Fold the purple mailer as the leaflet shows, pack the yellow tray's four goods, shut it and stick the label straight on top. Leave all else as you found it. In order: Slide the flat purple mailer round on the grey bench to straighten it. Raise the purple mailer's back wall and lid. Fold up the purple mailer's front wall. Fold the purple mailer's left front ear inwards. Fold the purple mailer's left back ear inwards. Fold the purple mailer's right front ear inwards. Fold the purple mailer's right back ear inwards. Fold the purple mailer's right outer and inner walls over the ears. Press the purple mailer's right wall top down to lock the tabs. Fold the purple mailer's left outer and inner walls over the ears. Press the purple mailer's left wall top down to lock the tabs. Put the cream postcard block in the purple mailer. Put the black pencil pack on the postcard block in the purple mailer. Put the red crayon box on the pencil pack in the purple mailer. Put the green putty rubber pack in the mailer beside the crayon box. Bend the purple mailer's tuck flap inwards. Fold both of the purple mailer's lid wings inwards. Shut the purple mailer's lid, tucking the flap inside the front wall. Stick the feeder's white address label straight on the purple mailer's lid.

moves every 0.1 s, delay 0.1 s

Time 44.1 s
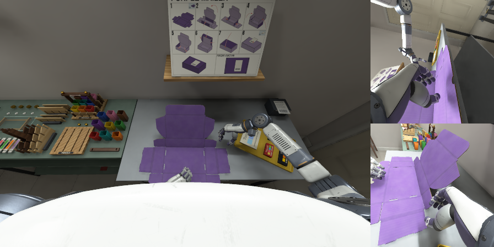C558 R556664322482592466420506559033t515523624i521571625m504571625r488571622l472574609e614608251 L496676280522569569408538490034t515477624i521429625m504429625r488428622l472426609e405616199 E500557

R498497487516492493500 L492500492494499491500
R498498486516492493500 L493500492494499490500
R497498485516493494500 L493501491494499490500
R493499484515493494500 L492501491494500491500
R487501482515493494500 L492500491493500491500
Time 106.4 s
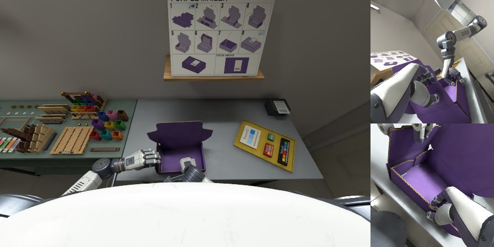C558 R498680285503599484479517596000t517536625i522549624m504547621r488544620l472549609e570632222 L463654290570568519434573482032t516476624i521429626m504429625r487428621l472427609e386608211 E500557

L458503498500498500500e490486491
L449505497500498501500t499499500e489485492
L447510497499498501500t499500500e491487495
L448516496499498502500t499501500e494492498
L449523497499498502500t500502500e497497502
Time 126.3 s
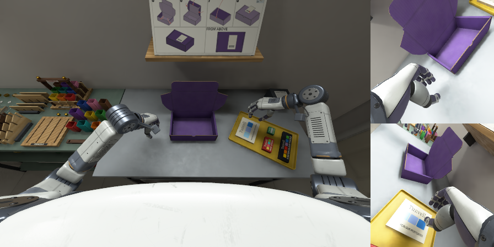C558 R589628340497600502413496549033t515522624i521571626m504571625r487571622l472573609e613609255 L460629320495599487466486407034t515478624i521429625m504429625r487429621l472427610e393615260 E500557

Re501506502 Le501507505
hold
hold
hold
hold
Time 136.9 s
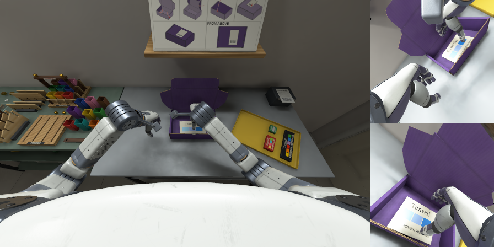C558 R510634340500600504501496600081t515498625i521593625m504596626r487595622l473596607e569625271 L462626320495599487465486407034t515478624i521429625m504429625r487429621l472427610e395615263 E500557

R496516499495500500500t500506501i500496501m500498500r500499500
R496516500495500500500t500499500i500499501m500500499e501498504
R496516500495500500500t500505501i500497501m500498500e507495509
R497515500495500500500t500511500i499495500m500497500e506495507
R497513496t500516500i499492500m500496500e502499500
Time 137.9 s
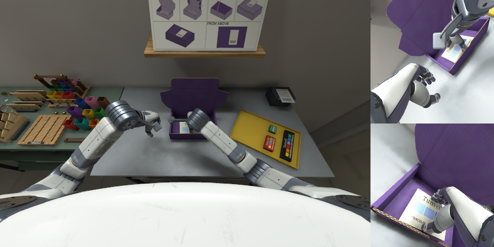C558 R507648337500600493501507600073t515504625i521592626m504592625r487593622l473595607e571626270 L462626320495599487465486407034t515478624i521429625m504429625r487429621l472427610e395615263 E500557

R500505500i500501499
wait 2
R500502500
Rm500501500
Rt500491499i500508500m500510500r500508500l500506497
R500502501m500512500
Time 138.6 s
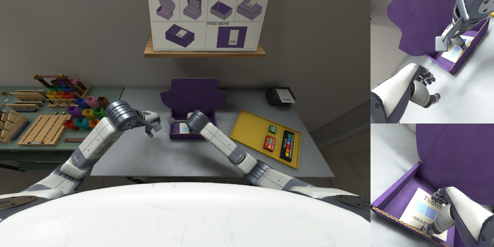C558 R507649337500600494501506600076t515501625i521593625m504592625r487593622l473595607e571626269 L462626320495599487465486407034t515478624i521429625m504429625r487429621l472427610e395615264 E500557

Rt500490499m500513500
R500502501t500491498m500511500r500502500
R500502501t500491498m500508500l499502499
Rt500494498m500499500
R500499502m500495500
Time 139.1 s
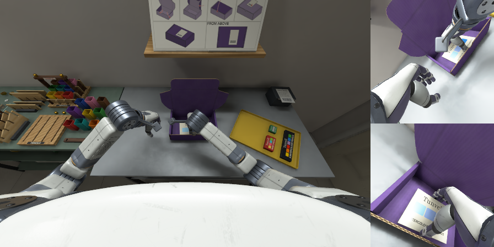C558 R507649337500600494501506600096t515491624i521601625m504607625r487602622l473599605e571626269 L462626320495599487465486407034t515478624i521429625m504429625r487429621l472427610e395615263 E500557

hold
R500498502t500500501
R500495501t500503501
R500491502
R500487502t500503501
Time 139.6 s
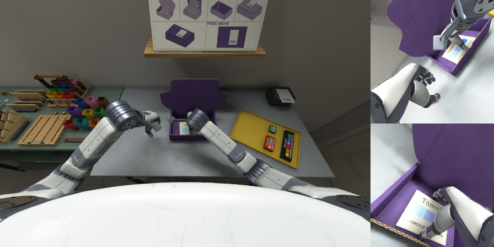C558 R507648338500600493501507600096t515489623i521601625m504602625r487602622l472600605e570626270 L462626320495599487465486407034t515478624i521429625m504429625r487429621l472427610e395615263 E500557

R500487501
R500491501
hold
R500500500
hold
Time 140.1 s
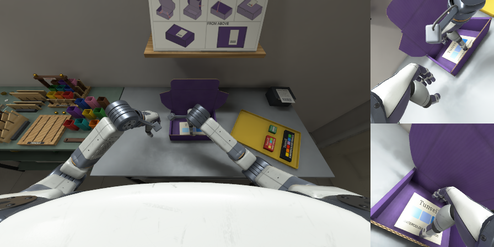C558 R507644339500600493501507600094t515492624i521601625m504602625r487602622l472600605e570625272 L462626320495599487465486407034t515478624i521429625m504429625r487429621l472427610e395615263 E500557

Rt500504500i500496500m500495500r500497500l500497502
R508500499502496500500t500513500i500487500m500487500r500488500l500489504 L502504507501496496500
R517499498505490501500i500487500m500487500l500490504 L504508516502490491500
R524499496507487501500t500511500i500495500m500489500r500489500l500493502 L506511521503486488500
R526499496508486501500t500505500i500497500m500498500l500497501 L508511522503486487500
R525500496508485502500t500503500i500497500m500498500r500498500 L507512522503486487500
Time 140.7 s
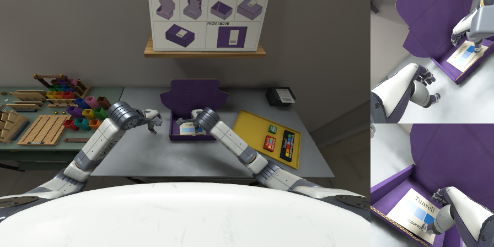C558 R514643338500600501487499599067t515506624i521589625m504587625r487588622l473589609e579624269 L464630326509599490477492403034t515478624i521429625m504429625r487429621l472427610e397617260 E500557

R523500498508485502500t500505500r500499500 L506513522503485487500
R521501499508485502500t500501500m500498500 L507517521503485487500
R519502500508485503500r500499500 L508522519503487488500
R517505500507487503500e534482486 L509528513502491492500
R514509500506489503500e528484488 L509532506
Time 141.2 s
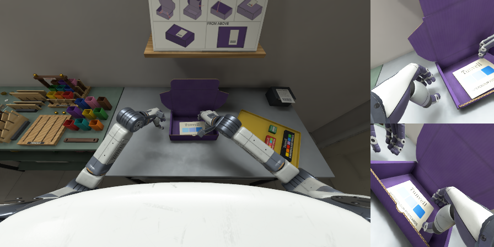C558 R524644338495599513464486592061t515509624i521586625m504586625r487586622l473588609e600618259 L469637337531595499499499400034t515478624i521429625m504429625r487429621l472427610e405624253 E500557

R508514500504493502500e516491490 L509526502501499499500
R503516500 L510515500
R498513499 L508506500
R495506500
R493501501
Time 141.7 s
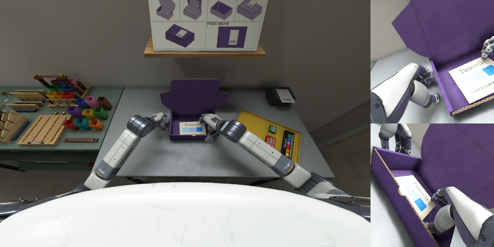C558 R527650338490598518455479587062t515509624i521586625m504586625r487586622l473588609e607614255 L474648338534594501503500400034t515478624i521429625m504429625r487429621l472427610e410627249 E500557

R492500501
R492500501
R492500501
R493500501
R495499500
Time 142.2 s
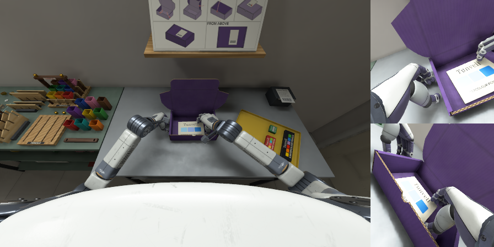C558 R523650338490598518455479587062t515508624i521586625m504586625r487586622l473588609e603616256 L474648338534594501503500400034t515478624i521429625m504429625r487429621l472427610e410627249 E500557

R500496500
R505492500
R506486501
R504481501
R501484500
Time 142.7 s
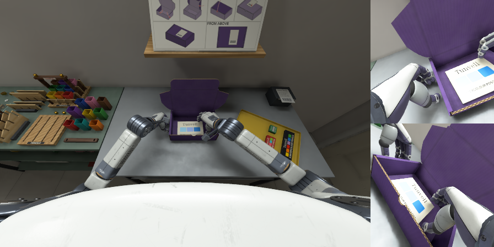C558 R524646339490598518455479587062t515508624i521586625m504586625r487586622l472588609e604615257 L474648338534594501503500400034t515478624i521429625m504429625r487429621l472427610e410627249 E500557

R501493500
hold
hold
R501487499497500498500 L493495499
R504474497494500497500 L486489497500501501500
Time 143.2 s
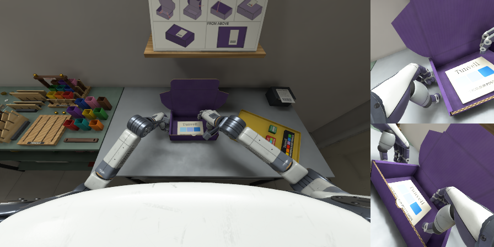C558 R524643338490598518455480587062t515508624i521586625m504586625r487586622l473588609e605614258 L473648338534594501503500400034t515478624i521429625m504429625r487429621l472427610e410627249 E500557

R515470495493501496500 L484485491499504504500
R528475493493502496500 L488483486498508507500
R543482493494502497500 L492480482498511510500
R552489493495502498500 L494480481498512511500
R556494492496503499500 L495481480497512511500
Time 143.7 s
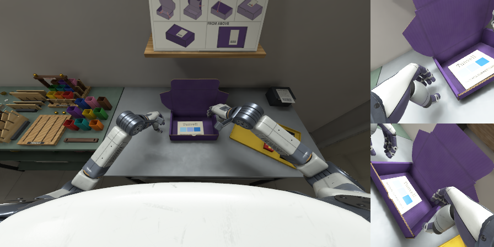C558 R538630335497600507456492589062t515508624i521586625m504586625r487586622l473588609e613606262 L467639332523597496491498400034t515478624i521429625m504429625r487429621l472427610e402623251 E500557

R556495491497502499500 L494481480497512511500
R555496490497500498500 L494481480497512511500
R555497490497497498500 L495481480497512511500
R556500489498494499500 L495483482497511510500
R555502488499491500500 L496486485498509509500
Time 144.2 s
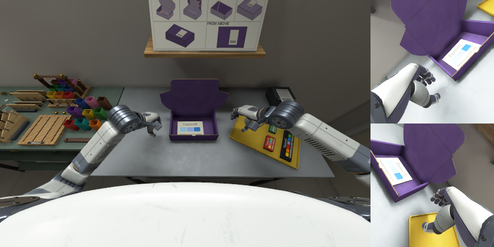C558 R567628330499600502455498589062t515508624i521586625m504586625r487586622l473588609e632583247 L463629321502599489471490405034t515478624i521429625m504429625r487429621l472427610e396617258 E500557

R551502487499489500500 L497492491498506505500
R547502488500489500500 L499497497499502502500
R546502489500489500500e501437497 Le502500502
R546503489500489500500e498461496
R546503489500489500500e499481489
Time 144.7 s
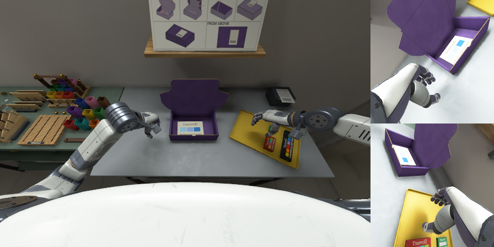C558 R593629323499600501439499579062t515508624i521586625m504586625r487586622l472588609e640544240 L462626318495599487466486407034t515478624i521429625m504429625r487429621l472427610e395615262 E500557

R549503487500488500500
R553503486500486500500
R553503485500486500500
R552504486500486500500
R551507486500486500500
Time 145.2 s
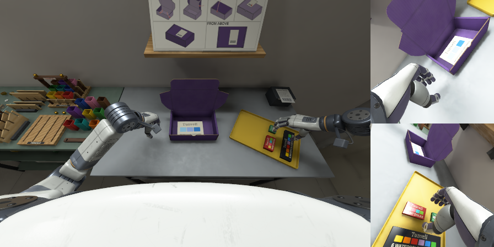C558 R620631316499600501423499564062t515508624i521586625m504586625r487586622l473588609e639539235 L462626318495599487466486407034t515478624i521429625m504429625r487429621l472427610e395615262 E500557

R543512488500488500500
R526519493500493500500
R510522498
R501516500
hold
